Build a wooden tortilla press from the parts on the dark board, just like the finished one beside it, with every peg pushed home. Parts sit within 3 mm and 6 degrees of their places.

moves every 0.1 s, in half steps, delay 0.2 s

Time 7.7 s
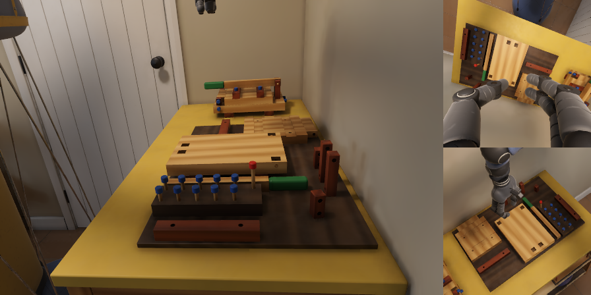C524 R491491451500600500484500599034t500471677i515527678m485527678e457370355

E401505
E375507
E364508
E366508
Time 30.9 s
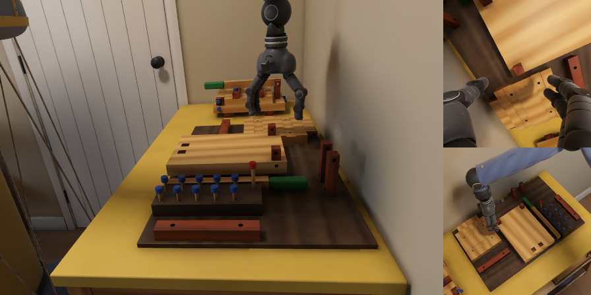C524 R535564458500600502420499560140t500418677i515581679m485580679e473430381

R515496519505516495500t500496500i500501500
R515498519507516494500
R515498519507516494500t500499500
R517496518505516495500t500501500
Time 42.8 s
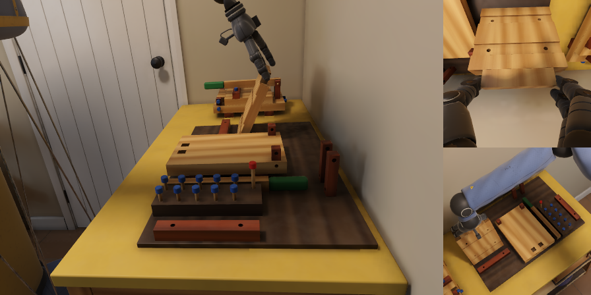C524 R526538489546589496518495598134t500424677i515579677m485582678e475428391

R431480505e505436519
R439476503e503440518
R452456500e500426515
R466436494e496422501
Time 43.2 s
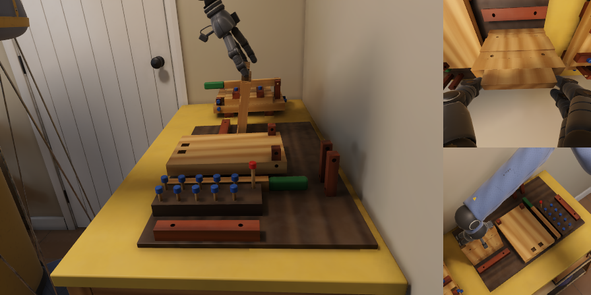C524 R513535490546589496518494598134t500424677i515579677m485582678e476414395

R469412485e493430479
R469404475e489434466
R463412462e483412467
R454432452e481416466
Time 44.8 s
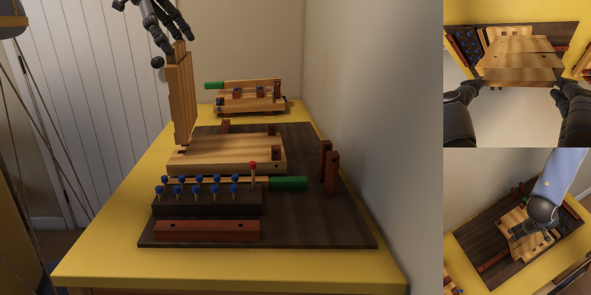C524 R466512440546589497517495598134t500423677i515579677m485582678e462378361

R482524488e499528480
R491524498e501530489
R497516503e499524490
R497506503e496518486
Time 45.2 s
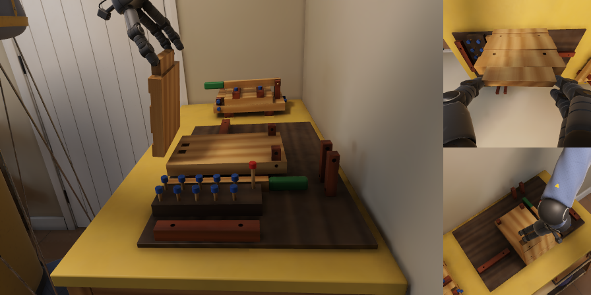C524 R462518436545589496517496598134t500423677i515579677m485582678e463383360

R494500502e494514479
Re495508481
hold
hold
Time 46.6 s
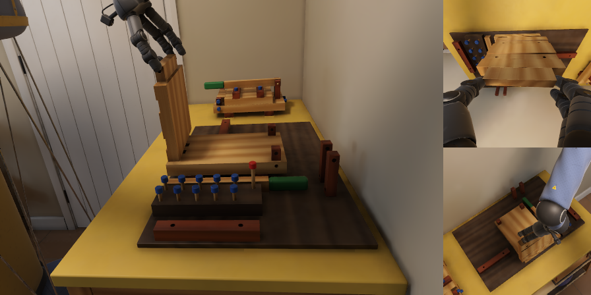C524 R464519437545589496518495598134t500425677i515580676m485582678e463385358

R556510494e480522445
R570512492501500504500e478526440
R576518491501500504500e480528445
R578522490501500504500e484530455
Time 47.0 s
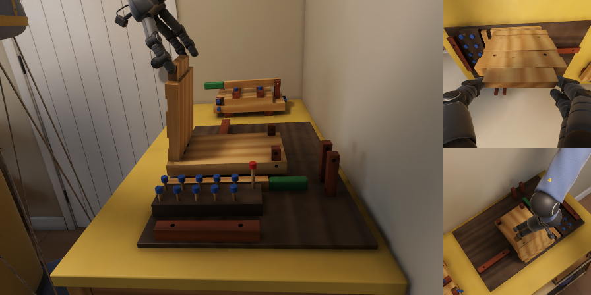C524 R475521436543590496518495598133t500426677i515582676m485582678e461387351

R574528491501498504500e489534466
R571530494503498503500e490534470
R567534495503500503500e494538477
R564542494503500503500e498540484
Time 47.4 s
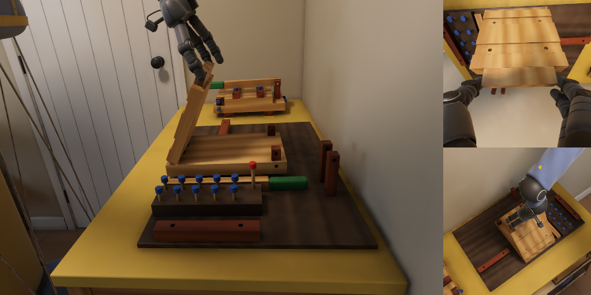C524 R493529434539592496519496598133t500425677i515580677m485582678e459392346

R561548495503498503500e499560482
R555554496e498578478
R548560496502500501500e501572487
R542566495503500503500e504554499
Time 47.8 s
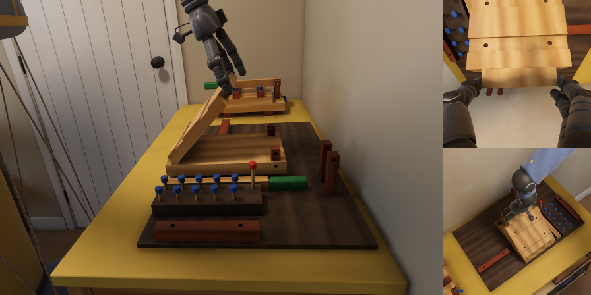C524 R505538433537593496519496598133t500425677i515580677m485582678e460403344

R535568499e508550506
R525572502503498503500e508550508
R519574501503500503500
R512572499503500503500
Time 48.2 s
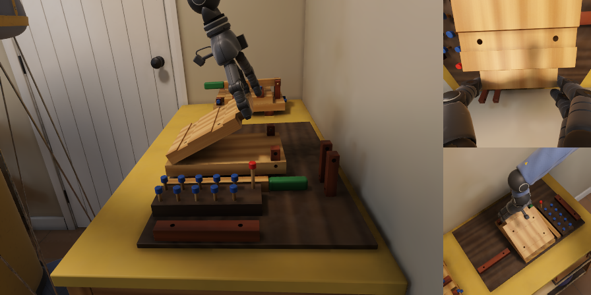C524 R515556432533594497519496598133t500425677i515580677m485582678e462413346

R506566500
R501558502501500502500e505540513
R495544503501500504500e505528511
R493530504e502522508
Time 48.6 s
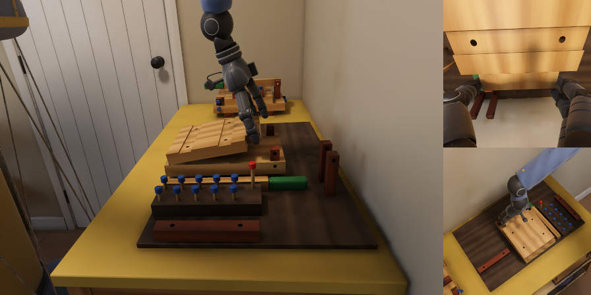C524 R517569431532595497519497598134t500425677i515580677m485582678e463422350

R495518503
R496516501m500499501
R498516501m500497503
Rm500494504
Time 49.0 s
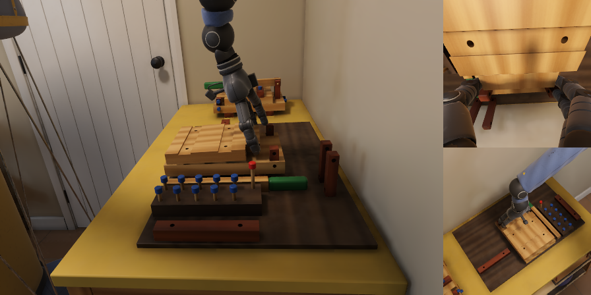C524 R517573432532595500518494598137t500424677i515580677m485588676e463425349

hold
Rm500485505
Rm500483505
R502508499t500514502i500485503m500489503
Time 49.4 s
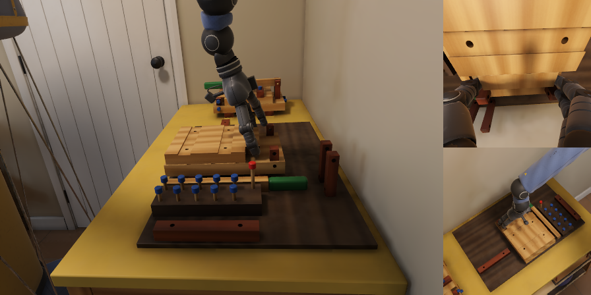C524 R517574432532595501517493598138t500424677i515580677m485590677e463426349

R501508498t500505501i500488503m500497501
Rt500484496i500507499m500511495
Rt500469489i500527490m500523488
Rt500465484i500534485
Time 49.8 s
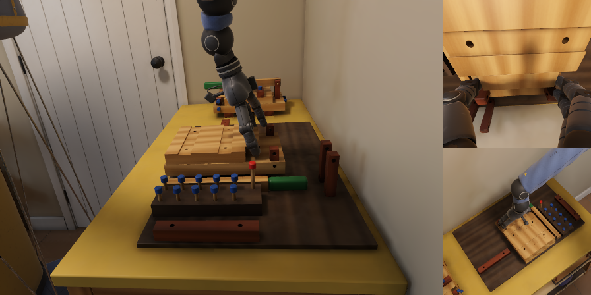C524 R517574432531595500517494598142t500421677i515582677m485590676e463426349

Rt500473484i500528486
Ri500515491m500513492
R495496503
Rt500497497
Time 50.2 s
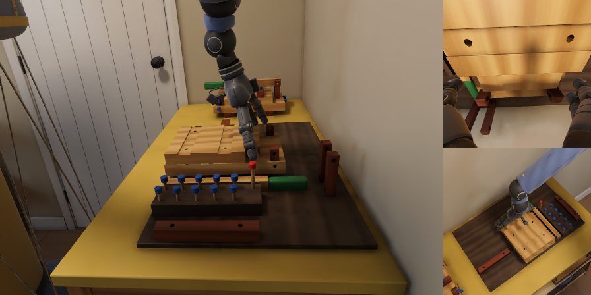C524 R517575432530595498518496598152t500384659i515616662m485612665e464426351

Rt500499499m500502498
R496498501499498504500
R495500503501496510500
R493502506499494521500
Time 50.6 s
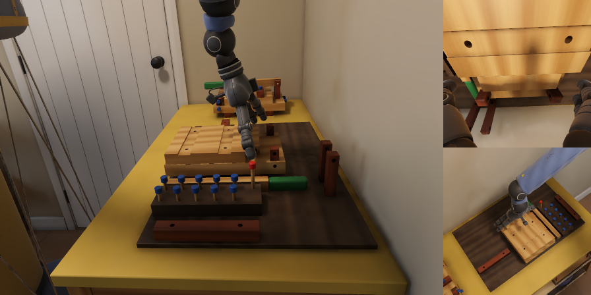C524 R517575432529596498518496598152t500381656i515618660m485618660e464426352

R489504507499492529500
R488502509500490531500
R482504509501490529500e512504530
R470504506499494521500e507504521
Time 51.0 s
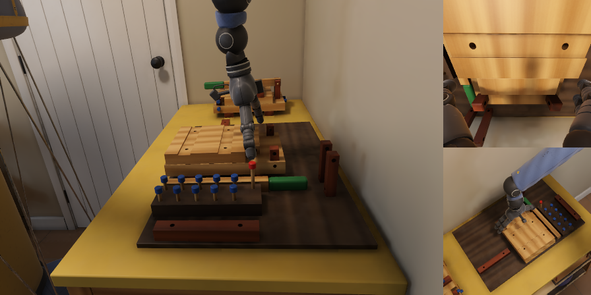C524 R514577433509600500512499599152t500381656i515618660m485619660e466427356

R460502506499498513500e502506506
R452502506e497508495
R452502504e496510491
R462502506e496508493
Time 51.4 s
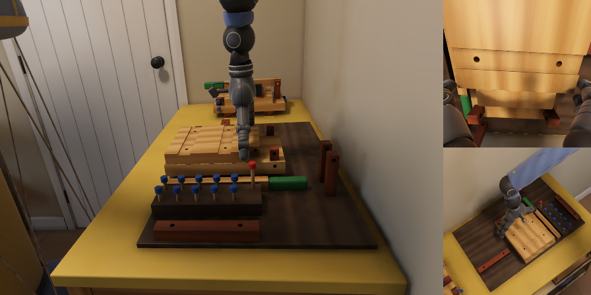C524 R506578434501600500510500600152t500381657i515618660m485619660e466427357

R474504505e500506500
R488498503e500502500
R494498502
hold
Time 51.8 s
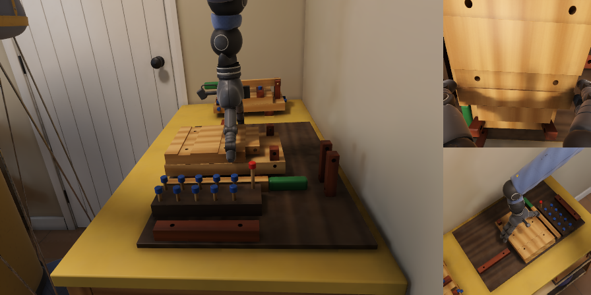C524 R501579435501600500510500600152t500381657i515618660m485619660e466427356

hold
hold
hold
R499498502
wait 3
R498498501t500505505i500494503m500494503
R498500501
Ri500495503m500494503
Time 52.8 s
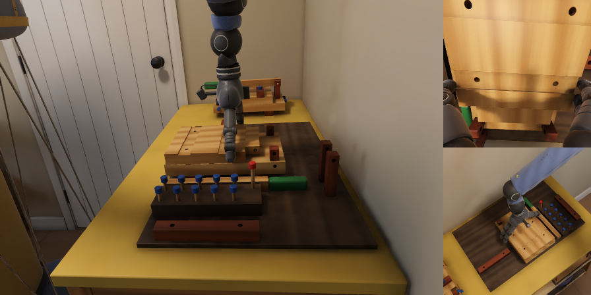C524 R501579435501600500510500600152t500382657i515618660m485618660e466427356

Rt500500499i500495503m500501500
Rm500501500
Rt500505504i500498501m500496503
Rt500514509i500493504m500489506
R498496501t500521512i500487507m500484508
R504494501501500502500t500522512i500485508m500484509
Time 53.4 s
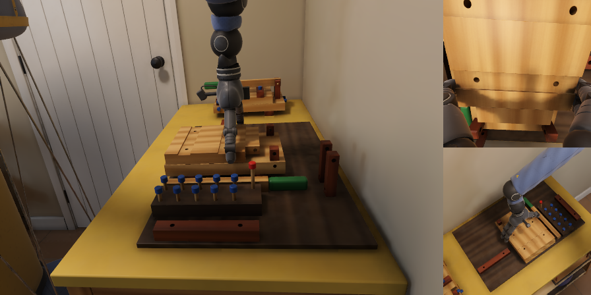C524 R501579435501600500510500600152t500385660i515611664m485613663e466427356

R510492499i500485508m500484508
R516492498502498499500
R520494497t500519510
R520494497
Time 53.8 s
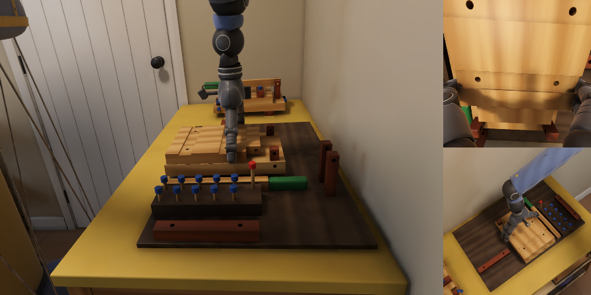C524 R503579434500600500510500600152t500389662i515610664m485612664e466427356

R516496498
hold
hold
hold
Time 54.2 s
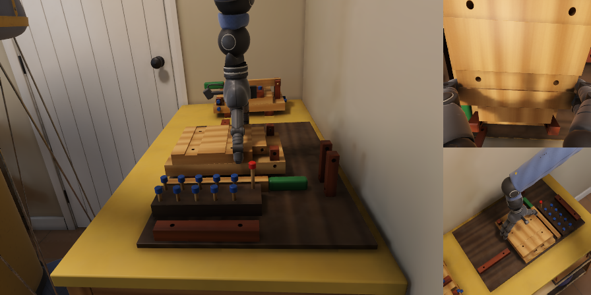C524 R506579434500600500509500600152t500389663i515610664m485611664e466427356

hold
R498496501
hold
hold
Rt500518509i500484508m500483509
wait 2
R498496501
R500496500
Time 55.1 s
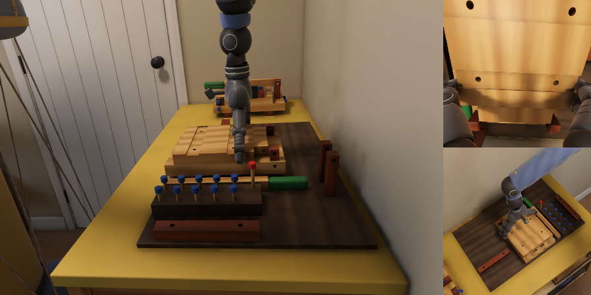C524 R506579433500600501509499600152t500389662i515610665m485611664e466427356

R506496498
R512496499
R518496499
R520496499
R520496499
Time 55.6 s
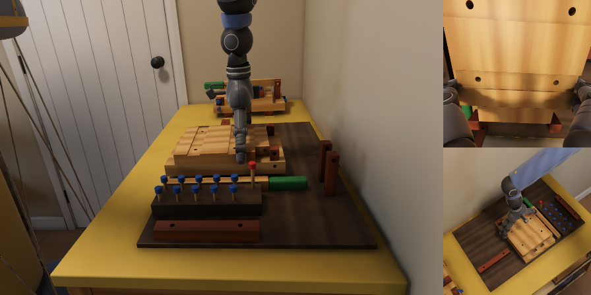C524 R508579433500600501509499600152t500389662i515610665m485611664e466428357

R516496500
R513496501
R508496500
R504496501500500500500
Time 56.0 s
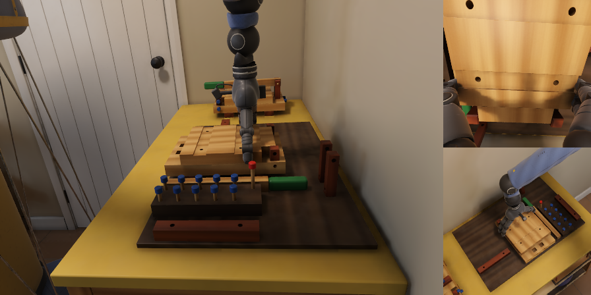C524 R512579433500600501509499600152t500389662i515610665m485611664e466428358

Re502496506
hold
hold
hold
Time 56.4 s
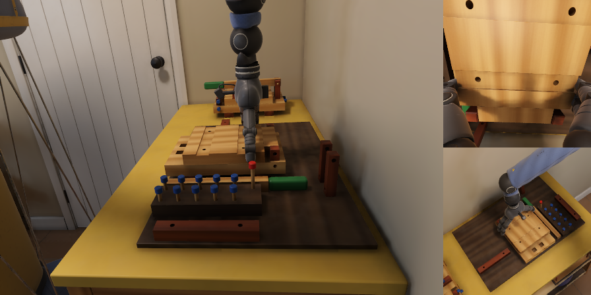C524 R513579432500600501509499600152t500389662i515610665m485611664e467427358

Rt500517509m500483509
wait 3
Rt500508505i500493504m500491505
Rt500501500i500500501m500500501
R497498503t500499499i500502499m500502499
R497496503t500499499i500503499m500503499
R496490501i500503498m500503498
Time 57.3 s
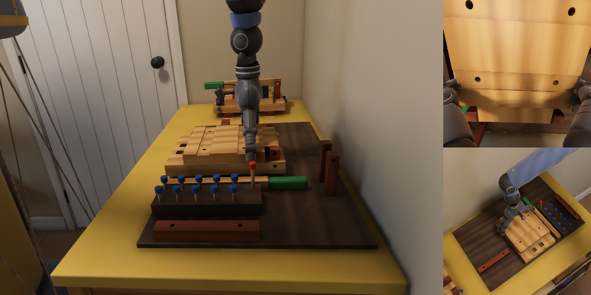C524 R513579433500600501509499600152t500387661i515612664m485613663e467427358

R498480501m500502499
R498462501
R498446501t500498498i500504498m500503498
R498446501t500496498i500504498
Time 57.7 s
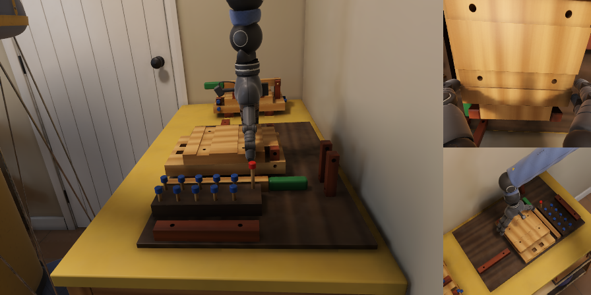C524 R513575433500600501509499600152t500387660i515614662m485616662e466425357

R496458501t500496497
R498476501t500497498
R501490502
Rt500499499
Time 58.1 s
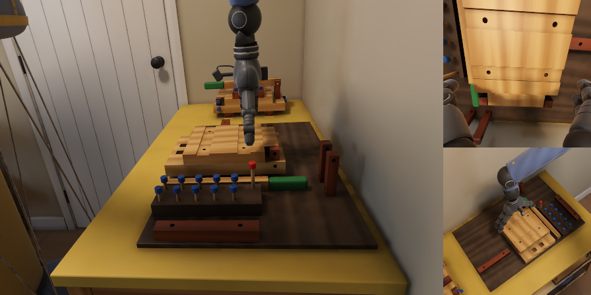C524 R513566432500600501509499600152t500383657i515618660m485617661e465420354

hold
R497496503
R496488501e503492505
R496482501e503490503
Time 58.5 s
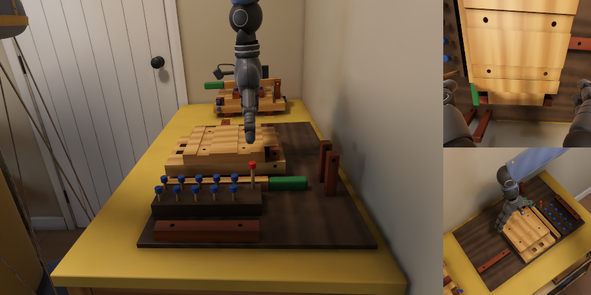C524 R513566433500600501509499600152t500382657i515619660m485617661e466420355

R497478503
R499480502
R498488501
hold
